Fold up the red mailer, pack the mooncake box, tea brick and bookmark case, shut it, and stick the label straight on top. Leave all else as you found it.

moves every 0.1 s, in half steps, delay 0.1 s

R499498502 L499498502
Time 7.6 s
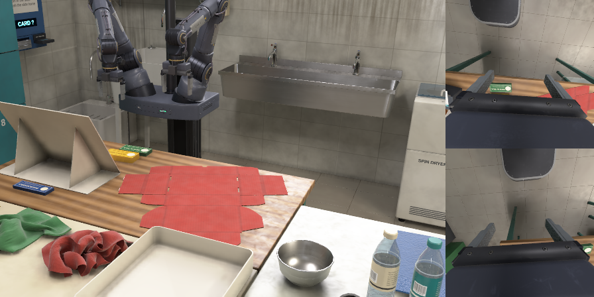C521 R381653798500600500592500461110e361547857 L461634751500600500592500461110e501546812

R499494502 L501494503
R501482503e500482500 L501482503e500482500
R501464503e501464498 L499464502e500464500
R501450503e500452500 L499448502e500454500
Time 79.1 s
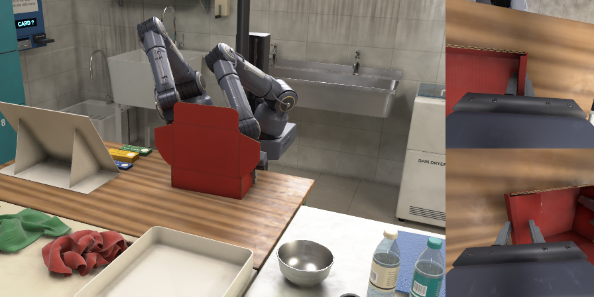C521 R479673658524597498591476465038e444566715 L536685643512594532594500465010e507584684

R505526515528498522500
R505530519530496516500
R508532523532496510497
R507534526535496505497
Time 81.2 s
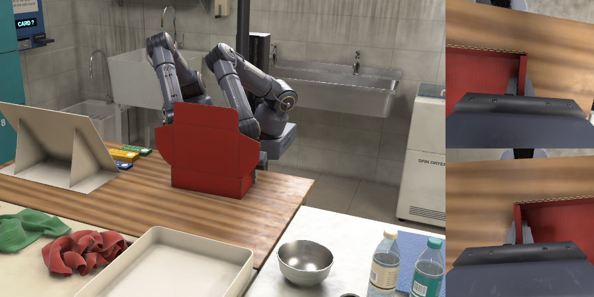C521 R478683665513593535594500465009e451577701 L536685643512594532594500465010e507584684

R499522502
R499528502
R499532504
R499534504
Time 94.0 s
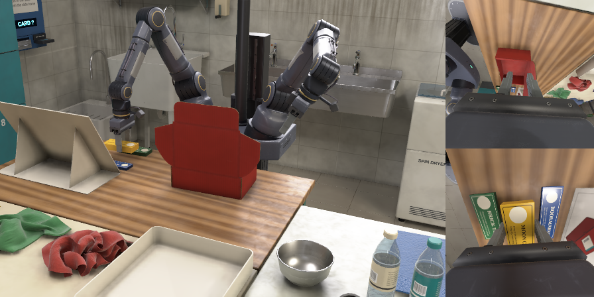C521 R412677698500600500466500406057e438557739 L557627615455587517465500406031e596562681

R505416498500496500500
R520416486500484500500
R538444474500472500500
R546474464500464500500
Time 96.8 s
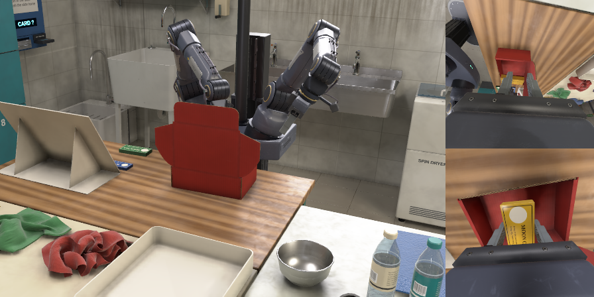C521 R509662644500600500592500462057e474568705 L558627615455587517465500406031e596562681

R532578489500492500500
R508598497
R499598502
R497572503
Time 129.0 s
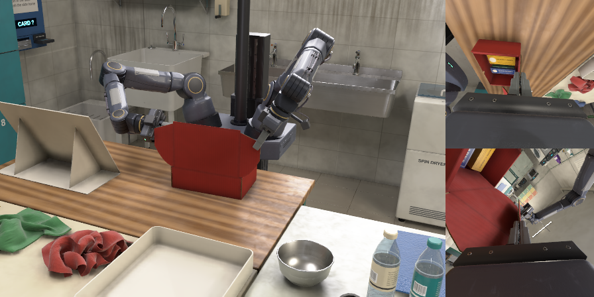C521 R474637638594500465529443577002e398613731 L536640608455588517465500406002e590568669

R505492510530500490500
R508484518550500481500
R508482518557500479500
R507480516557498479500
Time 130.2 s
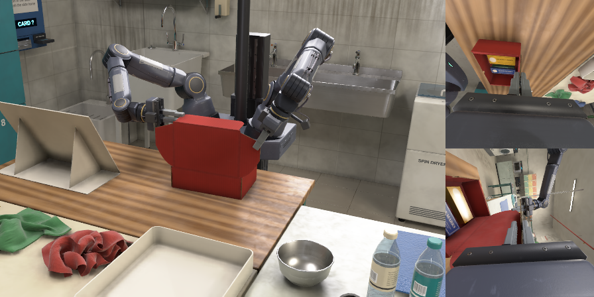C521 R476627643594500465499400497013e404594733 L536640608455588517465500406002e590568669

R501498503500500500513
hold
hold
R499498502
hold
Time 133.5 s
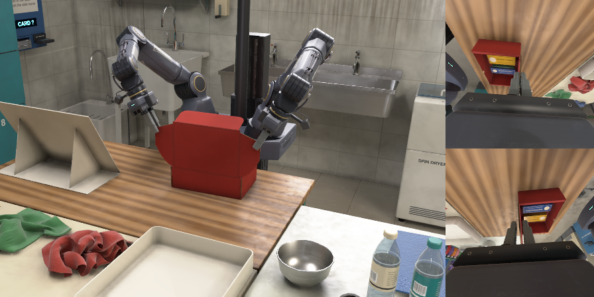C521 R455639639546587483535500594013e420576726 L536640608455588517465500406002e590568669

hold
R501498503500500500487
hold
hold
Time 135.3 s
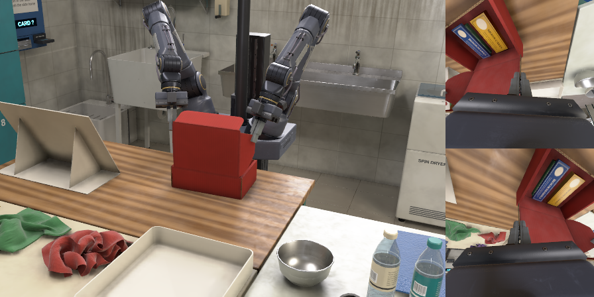C521 R468639647501587451600500502002e446552742 L532639623468588463575499434002e590550701

R529500498503560499500 L476500518500442500500e467490509
R527500496503562499500 L472500517502440501500e459490501
R529500492503564499500 L471500514502436501500e450492491
R517500494502542501500 L479500509500458500500
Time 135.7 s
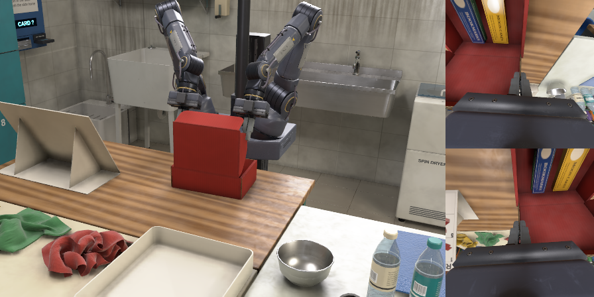C521 R474639646479587455591500458002e459550735 L527639626487587453596500473002e582548702

R497500503500492500500 L502500501500510500500
R477500510501452498500 L519500495502550501500
R472500511501440498500 L525500490500560500500
R471500508502440501500 L524500488500560500500e536510495
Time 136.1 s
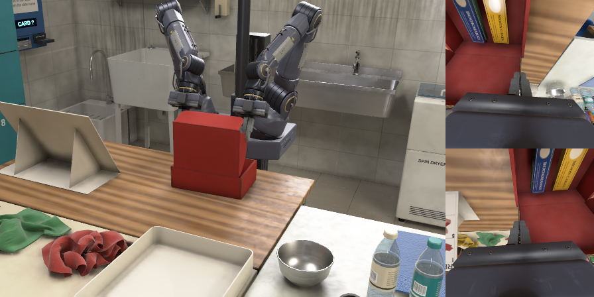C521 R471639647490587452598500478002e453550739 L529639625477587457588500453002e585549702

R472500506502442501500 L523500485500558500500e532512484
R473500504500444500511 L521500485500558500511e525512480
R482500502500464500500 L513500490498538499500
hold
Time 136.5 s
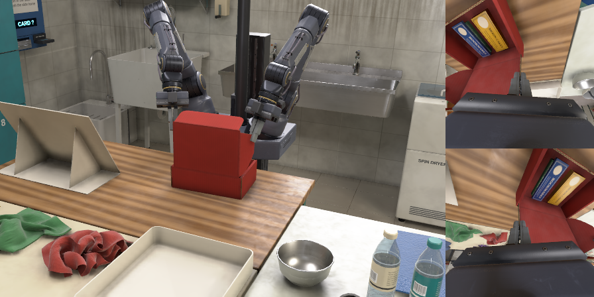C521 R466639647508587452599500516002e443553743 L533639622463587469564500423002e591551700

hold
L501500503500500500500
R501498503500500500500 L501498503
R501498503500500500513 L501498503500500500513
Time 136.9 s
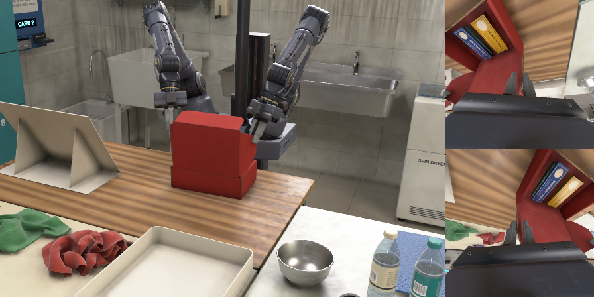C521 R466639647508587452599500516013e442553743 L533640622462587469563500423013e591551699

hold
hold
R499498502
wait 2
R489462522500490500503 L522460509500508500503
R480428535502486501509 L540426513503512499509
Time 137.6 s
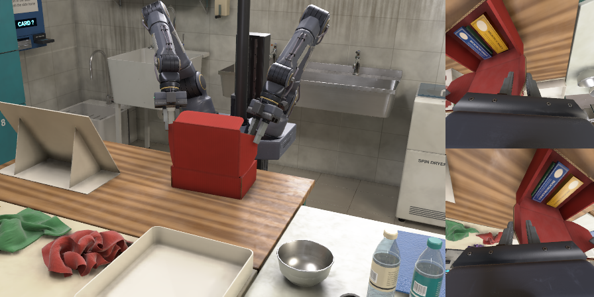C521 R465639648509587452599500517026e442553746 L534639622462587469563500422026e591551702

R477430527508506497500 L534430507510492497500
R480460501518534492516 L514460491517466494514
R482484480523552490500 L499486474524448492500
R485492477525562490507 L494492470525440490507
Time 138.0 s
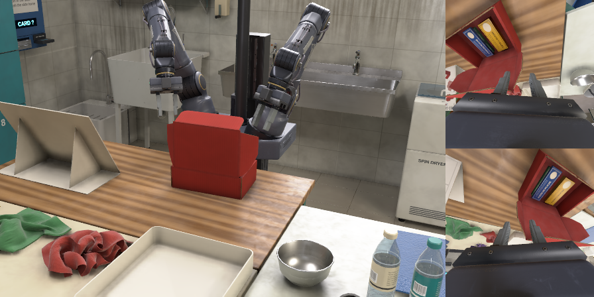C521 R461627651507591459600495506042e443552747 L539627622468591473572504430043e591550703

R487496478525564490500 L495496474525436490500
R489496479525564490508 L494494476525434490507
R489496479525564490500e511520432 L494496476525436490500
R489496479525564490507 L492496477525436490508
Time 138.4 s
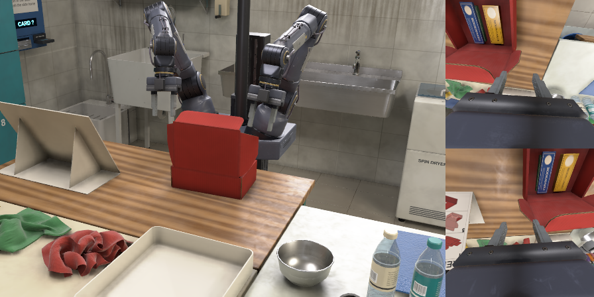C521 R458626646499596473594491466057e446553738 L538626616483596479593508465057e587552695

R489496479525562490500 L492496477525438490500
R493498480525560490504 L490498481524440492504
R501514481520552493500 L488514487522448493500
R510532485515540495500 L480532497517458494500
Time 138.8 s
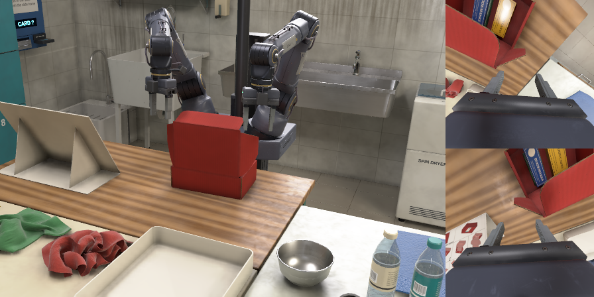C521 R456626640499600494564497423068e450560720 L536626611497600495599503516068e575556680

R526546489508522497500 L470546510508476497500
R540550490503508499500 L462550522
R551534490 L453532527500500500500
R554512487 L448512525
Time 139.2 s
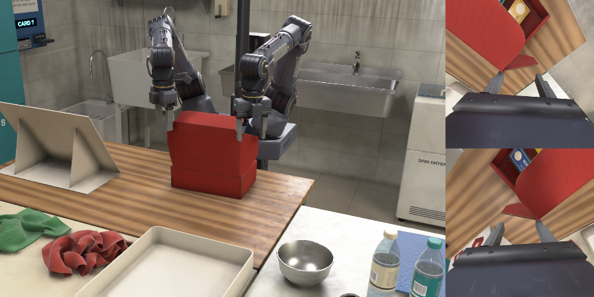C521 R463636637500600500552500415068e453564714 L529636613500600500595500531068e570558677

R555502485 L446502524
R553500484 L448500525
R536500490 L468500517
L486500508
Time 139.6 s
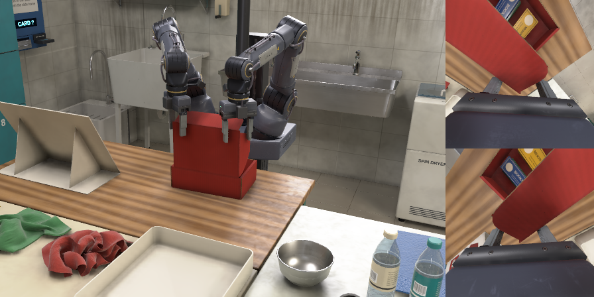C521 R473637634500600500552500415068e458565710 L519637617500600500595499530069e566558676

hold
hold
hold
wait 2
R508506523 L507504522
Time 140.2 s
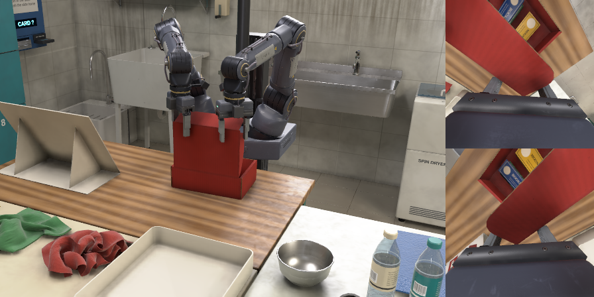C521 R474637634500600500553500415068e458565710 L518637618500600501595499530069e566558676

R515512544 L516512543
R520516555 L520518555
R518522552 L519522550
R516530547 L519528546
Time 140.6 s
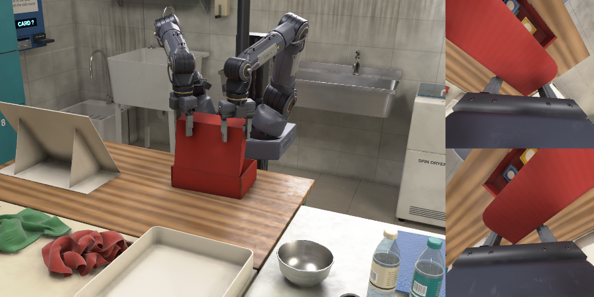C521 R477639642500600499552499415068e457560717 L521640625500600500595500530069e571555682

R513536544 L518536543
R509542542 L519540540
R506544541 L521542534
R505544538 L520544531
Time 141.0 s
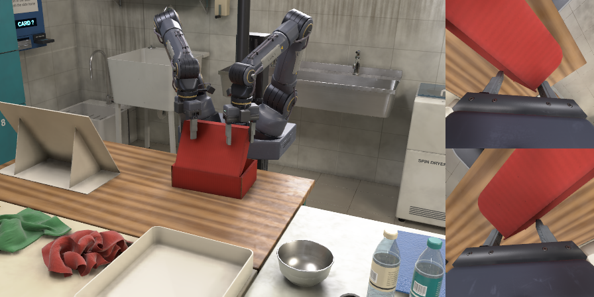C521 R479646650500600499552499415069e457558720 L525646633499600500595501530069e573554685

R506542534 L518542531
R502526522 L512526520
hold
hold
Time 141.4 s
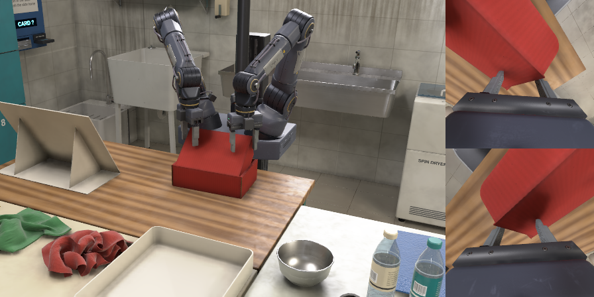C521 R480654656500600499552499415068e456558721 L528654638500600500595500530069e574553685

L501500503
hold
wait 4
R500500500
hold
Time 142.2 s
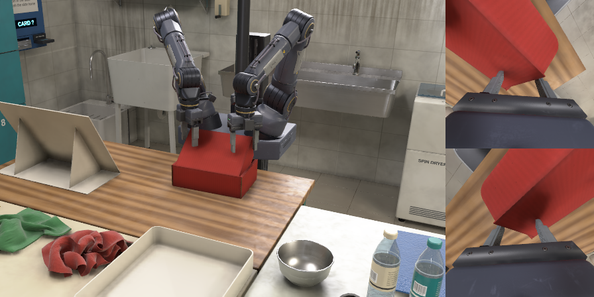C521 R480654656500600500552500415068e456558721 L528654638500600500595500530069e574553685

hold
hold
L508458495500502500494
L516420491498506499481
L516418504496516500500
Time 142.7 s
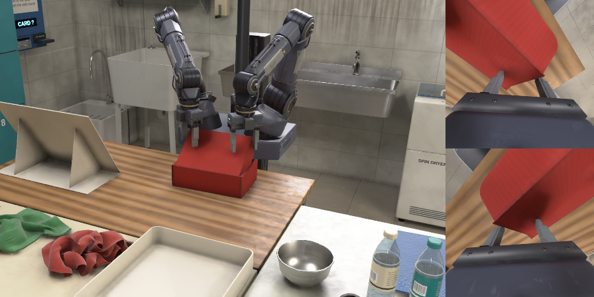C521 R480654656500600500552500415068e456558721 L529649637500600500596500529068e577552689

L510446525494528500469
L502472539492534499500
L499490547489536500486
L496500548491536501500
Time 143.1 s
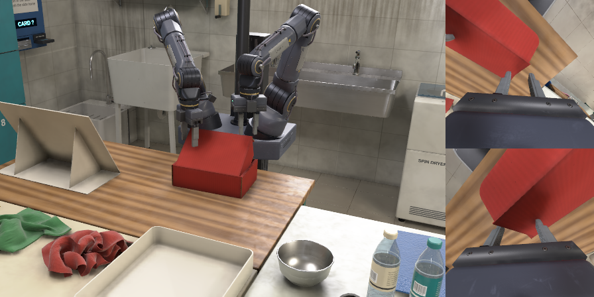C521 R480654656500600500552500415068e456558721 L531639642500600495599501510031e583550697

L498500549491536501488
L496500548489536500500
L496502548489534500493
L495510552489534500500
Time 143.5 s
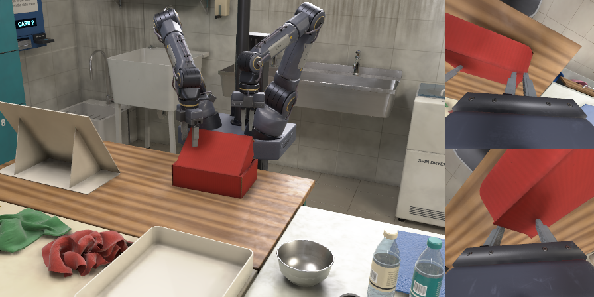C521 R480654656500600500552500415068e456558721 L530639652497599488599501484007e588549705

L492520555489532502495
L488544560483524504500
L487560557483512506500
L489546539490506505500
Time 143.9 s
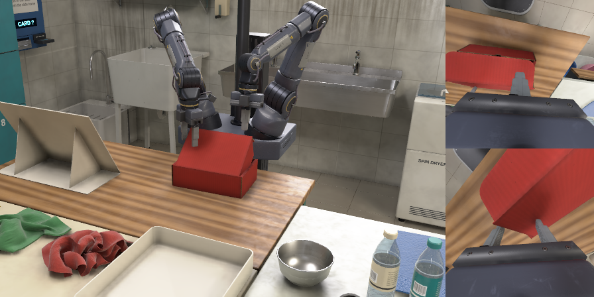C521 R480654656500600500552500415068e456558721 L528646663492597479593500464000e591549709

hold
hold
hold
L501498503
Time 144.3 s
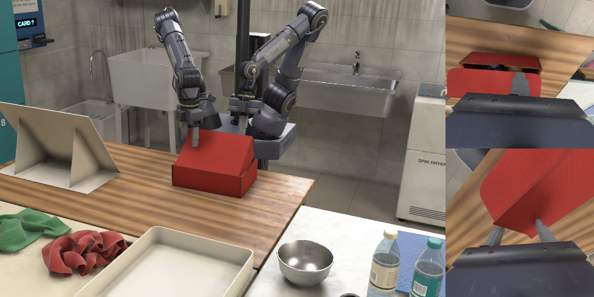C521 R480654656500600500552500415068e456558721 L527650666490597476593500463000e591549708

hold
hold
L493514484
L487530467
L483538461
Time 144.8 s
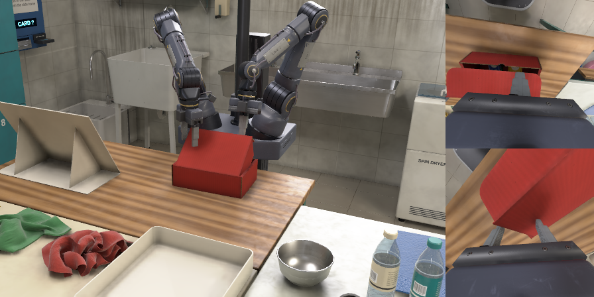C521 R480654656500600500552500415068e456558721 L526652664491597476593500463000e587549704

R500504504 L486538465
R504516512500502500500 L491534479
R505528519 L498528495
R507536520502502501500 L502524507
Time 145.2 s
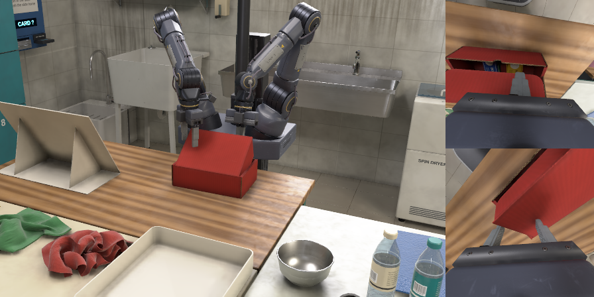C521 R481656657500600499552499414068e456558721 L524660658491597477593500463000e580550696

R506536517502502501500 L503522510
R504526512 L502514507
hold
hold
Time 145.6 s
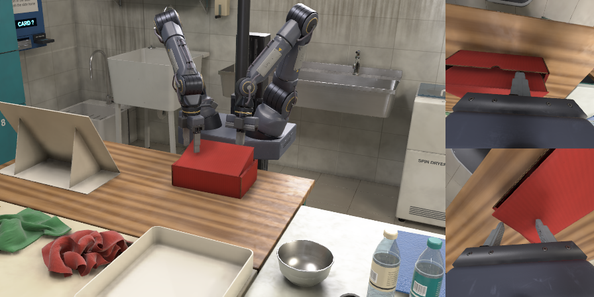C521 R482661659500600499551499414068e457559719 L524664659491597476593500463000e579550695

hold
hold
R494504515502500501528 L519488516503500497500
R491506524e487498510 L537480527508502495500
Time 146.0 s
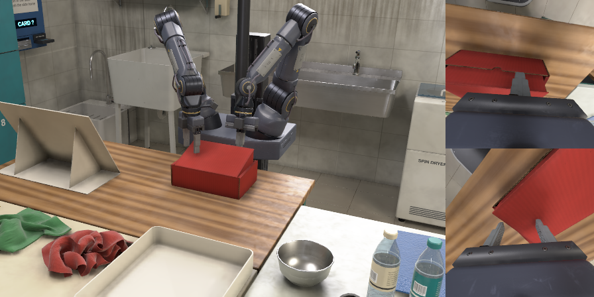C521 R481661659500600499551499414068e457558720 L525664659491597477593500463000e580550696

R491508524 L544476519508514495500
R494508515 L539480500507526492500
R498508506 L532484483505534491500
R499508504 L526488476505536491500
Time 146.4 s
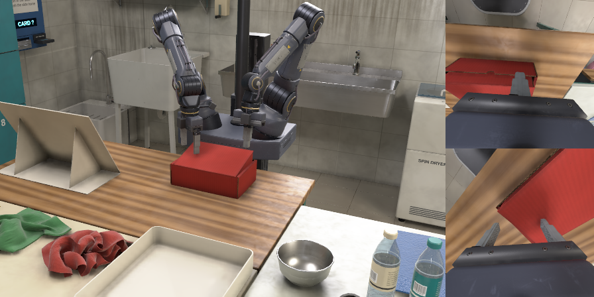C521 R480663663500600500551500414096e455558721 L533659662493598483588498452000e587549702

R499510504 L525488475505536491500
R499508504 L524486477504534491500
R499508504 L522488476503536493500
R499510504 L520490476505536493500
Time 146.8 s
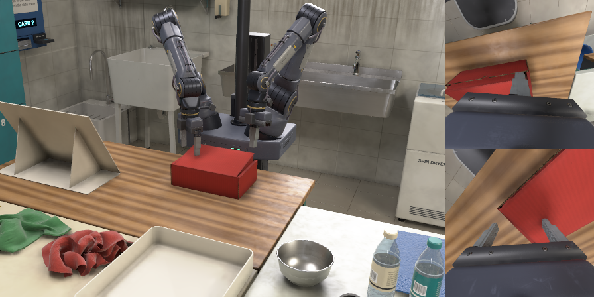C521 R480664663500600500551500414096e455558721 L538657656495599488572495431000e588550702

R499512502 L519492473505536493500
R499514502 L515492472505536493500
R499514502 L513494473504536495500
R499514502 L511496472504536495500
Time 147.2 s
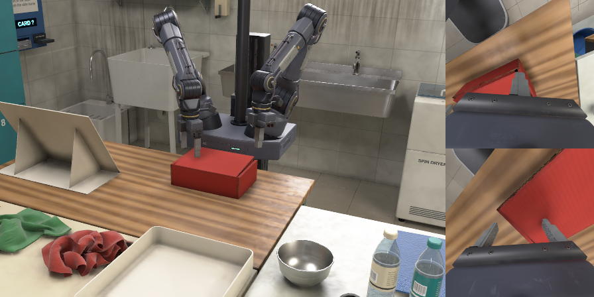C521 R480667663500600500551500414096e456559719 L542655650497600493552496415000e588551699

R499514502 L511498472504536495500
R499514502 L510498474504532495500
R499510502 L506498485501520496500
hold
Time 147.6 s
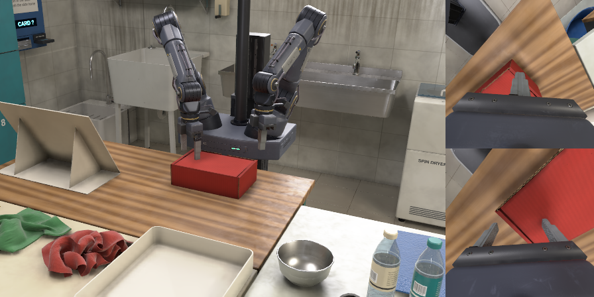C521 R480668663500600499551499414095e456559719 L544655644499600497530498405000e587552695

R499508504502500501500
L500498500
hold
R496502505 L499498502500502500500
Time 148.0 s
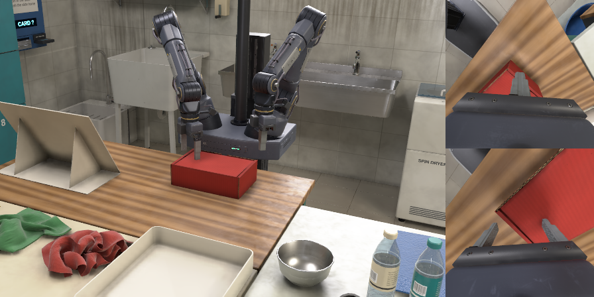C521 R480668663501600498551498414096e456559719 L544655644499600497529497404000e587552695

R487470512502504501500 L499498502501504503500
R470440523501508503494 L497496501502506507510
R441444542497516501500 L494490500501510513506
R415472559496524500490 L492488499503518520507
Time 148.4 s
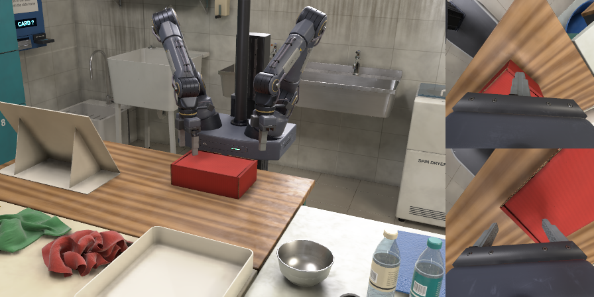C521 R476661666500600498548499412096e453555728 L544655644496600498525499403000e588552695

R399488568494528500500 L490488498504522523500
R397492572493530502492 L491488496506522524508
R397492572493530502500 L491488496506520524500
R400492571495528502496 L492488499504520523507
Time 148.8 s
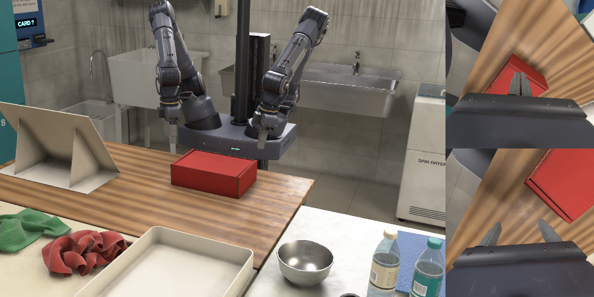C521 R455658680499600493529494404081e447551747 L542652643480598503510505401006e590552696

R398492570495528502500 L492488499504522523500
R401492569494528500495 L492488499504522523500
R398492570494528500500 L492488499506522524500
R401492569493528502496 L492486499506520524504
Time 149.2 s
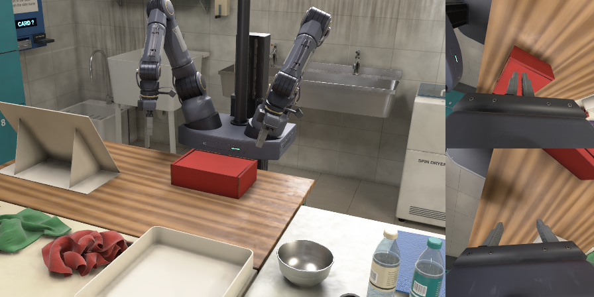C521 R434657694498599489509489401072e445550762 L540650642465593510494509401008e592553694

R398492570493528502500 L493486497506520524500
R398492570493528502495 L494486498504522523500
R399492568495528502500 L494486500504522523500
R398490570495530502496 L494486500506520524504
